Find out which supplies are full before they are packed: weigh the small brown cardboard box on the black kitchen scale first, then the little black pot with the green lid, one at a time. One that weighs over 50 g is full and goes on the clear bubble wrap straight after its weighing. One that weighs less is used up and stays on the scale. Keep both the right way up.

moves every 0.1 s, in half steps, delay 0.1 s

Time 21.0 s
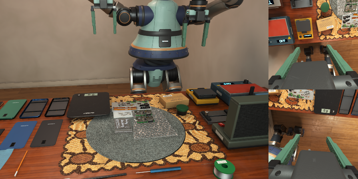C524 R466538498500600500401500486080e426483556 L565547479501600501401501486080e619499523

hold
L516492508
L539478521
L560462532
L573454538
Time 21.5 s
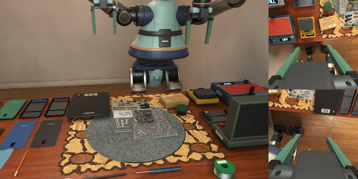C524 R466538498500600500401500486080e426484556 L572543483500600500401500486080e627498526

L573456538
L565464532
L541476520e531490524
L516490508e512490512
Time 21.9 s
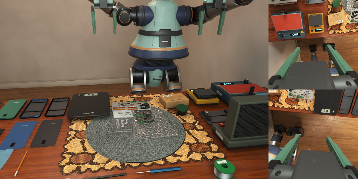C524 R466538498500600500401500486080e426484556 L585535489500600500401500486080e637496532

hold
hold
hold
hold
R498502499499504497500 L500500500
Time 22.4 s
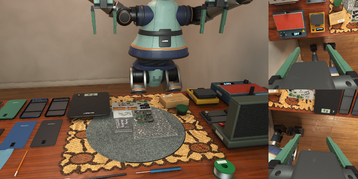C524 R466538498500600500401500486080e426483556 L586535489501600500401501486080e638495534

R495506497501510494500
R491510496500516491500
R487516494500524487500e486520511
R486520493502530483500e484522514
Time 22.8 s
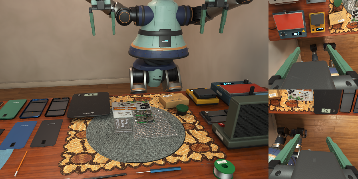C524 R465540497505600500400505495080e424486557 L586535489501600500401501486080e638495534

R485526490503536481500e480530513
R486532488504540478500e476540513
R486538487506544474500e474548512
R489544486510548471500e475554510
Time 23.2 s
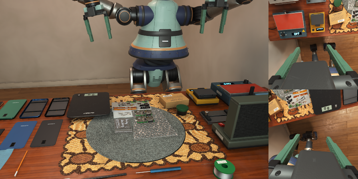C524 R462547495521598499405520523080e420492560 L586534489501600500401501486080e638495534

R494550484513550469500e477558511
R503558481517552466500e479564506
R512564479519552465500e481572502
R522568477524552465500e486580493
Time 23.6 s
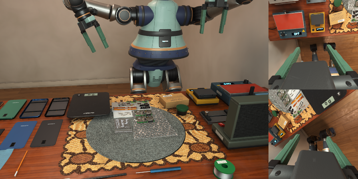C524 R461558491543590497428537559080e415505562 L586535489501600500401501486080e638495534

R532572476528550465500e491582487
R544578473533546465500e499588479
R559578471536540468500e505586467
R572576471538534472500e518586455
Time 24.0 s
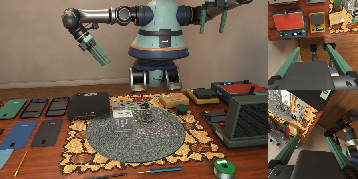C524 R471576486566575497467532589080e413528557 L586535489501600500401501486080e638495534

R593570465536528476500e529584441
R603568468535518484500e541576431
R603552468528506493500e549558424
R605540471523498502500e558544417
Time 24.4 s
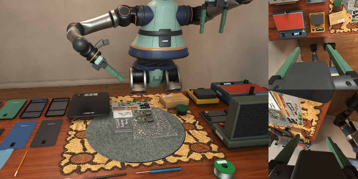C524 R493590478575566505483511598080e422544542 L586535489501600500401501486080e638495534

R605530471518494509500e566532414
R602522474513492515500e570514416
R598514477510490520500e574498418
R589504477505490522500e574486425
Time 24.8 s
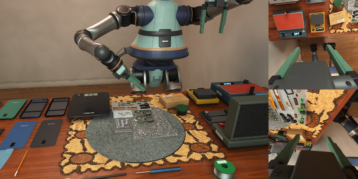C524 R513595473568571516477499597080e433549527 L586535489501600500401501486080e638495534

R583500476500492527500e576474430
R571496477496492527500e574468440
R560492478493494528500e569464449
R549488477491496527500e565462458
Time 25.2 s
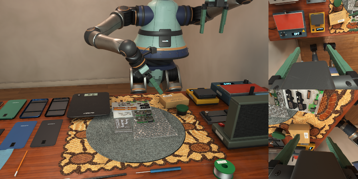C524 R530595468552583520471495596080e450544512 L586534489501600500401501486080e638495534

R540486477489496526500e561460465
R533484478489498523500e553460473
R528484480488500521500e545466480
R520486483489500519500e538470485
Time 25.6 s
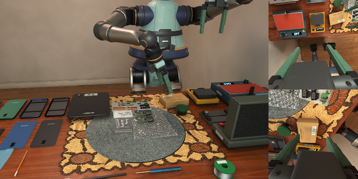C524 R538591463535593514470497595080e463535504 L586535489501600500401501486080e638495534

R513488486491500513500e529476490
R510490489493500510500e524482492
R505494494
R504498497499500502500
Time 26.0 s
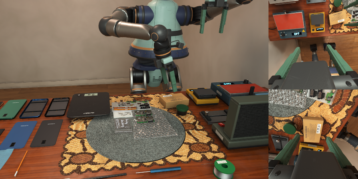C524 R541589460525596508471500596080e470530502 L586535489501600500401501486080e638495534

hold
hold
hold
R508524502
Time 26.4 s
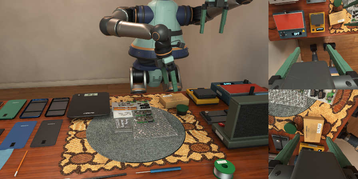C524 R541589460525597508471500596080e471529501 L586535489501600500401501486080e638495534

R516550503500498500500
R520564505
R518560504500498500500
R514552503
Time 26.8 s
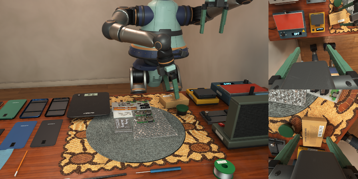C524 R544599461525597509469499595080e474534501 L586535489501600500401501486080e638495534

R510538503
R505520503
R502506501
hold
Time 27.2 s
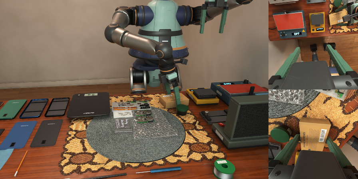C524 R546606461525597509469499595080e477538502 L586535489501600500401501486080e638495534

hold
R500500500498500499497
hold
R500500500500500500497
hold
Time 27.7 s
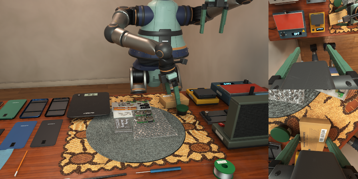C524 R546606461525596508469500595074e476538502 L586535489501600500401501486080e638495534

R500500500500500500497
hold
R500500500500500500497
hold
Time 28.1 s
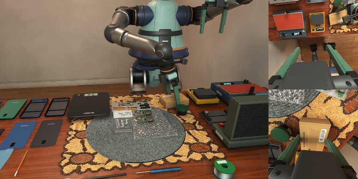C524 R546606461525596508469500595071e476538502 L586535489501600500401501486080e638495534

R500486500
R500460500
R492434498
R477420498500498500500
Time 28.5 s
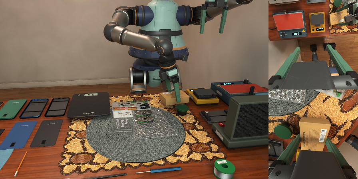C524 R546600461525596508469500595071e476536502 L586535489501600500401501486080e638495534

R450430493500496500500
R423456489500494500500
R404482487500494500500
R396494485500494500500
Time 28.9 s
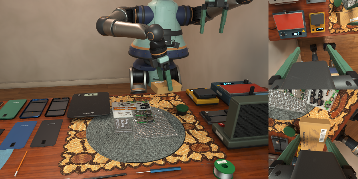C524 R530588459524597508466501594071e463529503 L586535489501600500401501486080e638495534

R398500486500492500500
R398502486500492500500
R399502484500492500500
R397502483500494500500
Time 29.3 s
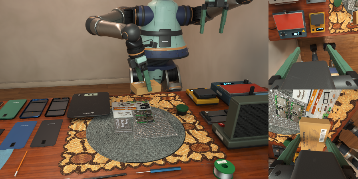C524 R508588456524597510460501592071e452530508 L586535489501600500401501486080e638495534

R398500486500494500500
R398500486500492500500
R399502484499492502500
R396502485499494502500
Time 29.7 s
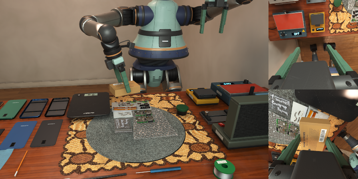C524 R486588452524597511456500590071e445529512 L586535489501600500401501486080e638495534

R398502486500494500500
R396502485500494500500
R402510486499494502500
R414520485499494502500
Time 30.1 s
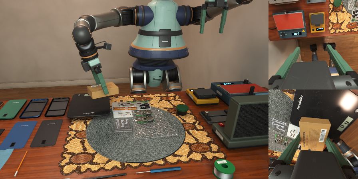C524 R466589450523596512452500588071e443529514 L586535489501600500401501486080e638495534

R434536490
R461548494
R482548496
R495536497
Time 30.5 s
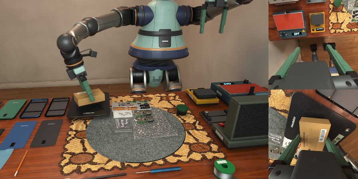C524 R454597448523596513450500587071e446532511 L586535489501600500401501486080e638495534

R500522500
R500508500
hold
hold
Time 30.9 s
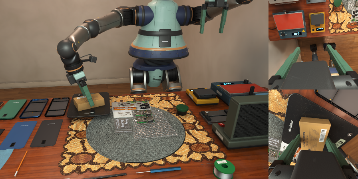C524 R454601448522597513450500587071e448534511 L586535489501600500401501486080e638495534

R500500500500500500509
hold
hold
hold
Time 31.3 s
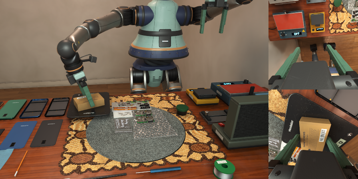C524 R454601448523597513450500587080e448534511 L586535489501600500401501486080e638495534

hold
hold
R498500499494500513500
R498500499486500524500
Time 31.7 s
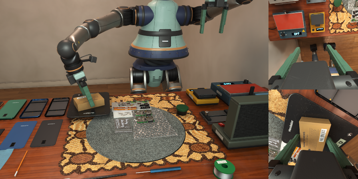C524 R454601448519598511450499587080e446534512 L586535489501600501401501486080e638495534

R498498499483500530500e455480529 L499500502
R498498499483500530500
R498500499484500528500
R497500501484500528500
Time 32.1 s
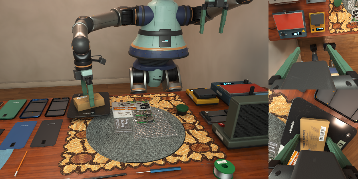C524 R453601448497600499450500587080e438530517 L586535490501600500401501486080e638495534

R498498499484500528500
R500498500484500528500
R498500499484502528500
R498500499484502528500
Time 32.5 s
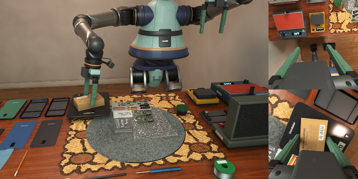C524 R453601447477596486450500587080e436529519 L586535490501600500401501486080e638495534

R498500499485500531500
R498500499485500531500
R497500501483500530500
R497500501485500526500
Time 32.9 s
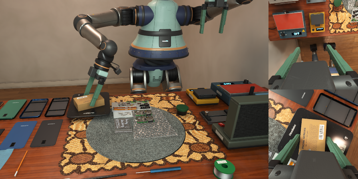C524 R453600447458588476450500587080e437529518 L586535490501600500401501486080e638495534

R498500499492500516500
hold
hold
hold
R500500500500500500497
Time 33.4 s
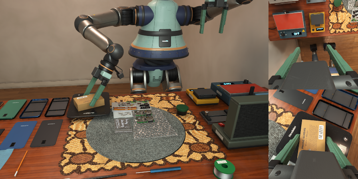C524 R452600447450582472450500587080e438530517 L586535490501600500401501486080e638495534

hold
hold
R500500500500500500497
hold
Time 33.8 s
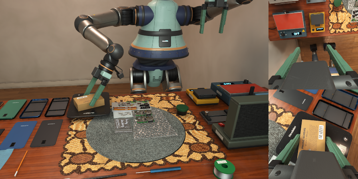C524 R452600447450582472450500587074e438530517 L586535490501600500401501486080e638495534

R500500500500500500497
hold
R500500500500500500497
hold
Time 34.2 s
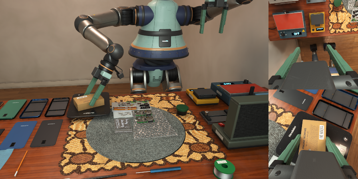C524 R452600447450582472450500587071e438530517 L586535490501600500401501486080e638495534

hold
R500496500
R500474500
R503448499
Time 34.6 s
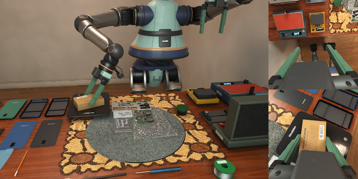C524 R452599447450582472450500587071e438529517 L586535490501600500401501486080e638495534

R517428493500496500500
R536426486500490500500
R562448473500482500500
R584478461500474500500
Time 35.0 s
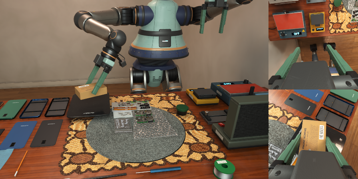C524 R458585445452582469446500584071e438525517 L586535490501600500401501486080e638495534

R595502455500472500500
R598510454500472500500
R597512456500470500500
R595512455498470499500
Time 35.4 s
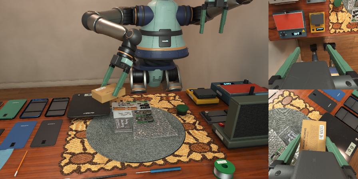C524 R478585435459582460430499571071e449524509 L586535490501600500401501486080e638495534

R595512455498470499500
R597510456500470500500
R599510457500470500500
R597512456498470499500
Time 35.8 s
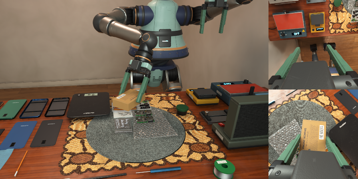C524 R499588426469582452416499554071e464526503 L586535490501600500401501486080e638495534

R594512457498472499500
R594514457498472499500
R588526461498476499500
R573538469498482499500
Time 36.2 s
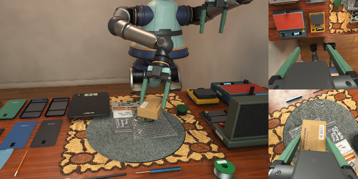C524 R520591416480582446406500535071e481529500 L586535490501600500401501486080e638495534

R547546481500490500500
R523550489500496500500
R507544495
R501532498
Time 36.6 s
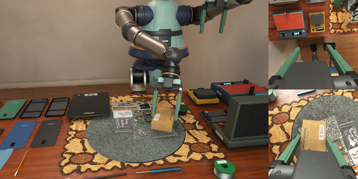C524 R529601413483582445404500529071e497536502 L586535490501600500401501486080e638495534

hold
R499504502
hold
hold
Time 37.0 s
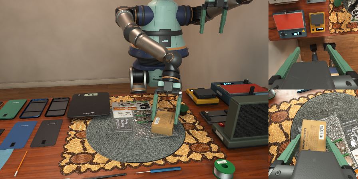C524 R529603413483582445404500528071e499538503 L586535490501600500401501486080e638495534

R500504500500500500509
hold
hold
R498500499
